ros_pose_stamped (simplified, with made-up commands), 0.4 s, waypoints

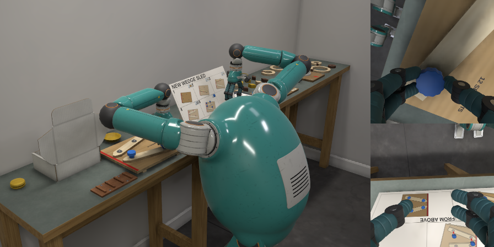R 318 -398 168, 0 0 -100, 0 100 0, 49, tips 0 -34 146, 12 32 147, -12 32 147. L 407 12 61, -1 0 -100, 94 35 -1, 27, tips 0 22 145, 12 -22 147, -12 -23 146. Base. Camera -727 1209 865, 59 -70 -40, -76 -64 0
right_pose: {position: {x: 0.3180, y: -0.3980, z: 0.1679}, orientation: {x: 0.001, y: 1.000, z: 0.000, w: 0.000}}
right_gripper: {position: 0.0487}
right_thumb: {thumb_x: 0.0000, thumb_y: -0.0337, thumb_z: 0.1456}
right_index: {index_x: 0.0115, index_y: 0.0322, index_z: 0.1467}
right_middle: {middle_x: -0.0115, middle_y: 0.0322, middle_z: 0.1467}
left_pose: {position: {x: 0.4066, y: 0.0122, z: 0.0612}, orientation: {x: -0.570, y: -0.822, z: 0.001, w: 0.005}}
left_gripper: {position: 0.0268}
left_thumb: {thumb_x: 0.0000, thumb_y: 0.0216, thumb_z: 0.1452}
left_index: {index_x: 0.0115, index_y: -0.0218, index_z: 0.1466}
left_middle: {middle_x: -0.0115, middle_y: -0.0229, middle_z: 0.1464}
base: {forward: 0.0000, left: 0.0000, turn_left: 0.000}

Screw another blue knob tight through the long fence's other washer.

right_pose: {position: {x: 0.3179, y: -0.3980, z: 0.1678}, orientation: {x: 0.000, y: 1.000, z: 0.000, w: 0.000}}
right_gripper: {position: 0.0492}
right_thumb: {thumb_x: 0.0000, thumb_y: -0.0333, thumb_z: 0.1457}
right_index: {index_x: 0.0115, index_y: 0.0325, index_z: 0.1467}
right_middle: {middle_x: -0.0115, middle_y: 0.0325, middle_z: 0.1467}
left_pose: {position: {x: 0.4071, y: 0.0115, z: 0.0522}, orientation: {x: -0.810, y: -0.586, z: 0.000, w: 0.004}}
left_gripper: {position: 0.0114}
left_thumb: {thumb_x: 0.0000, thumb_y: -0.0025, thumb_z: 0.1352}
left_index: {index_x: 0.0115, index_y: -0.0018, index_z: 0.1395}
left_middle: {middle_x: -0.0115, middle_y: -0.0038, middle_z: 0.1403}
base: {forward: 0.0000, left: -0.0002, turn_left: 0.000}
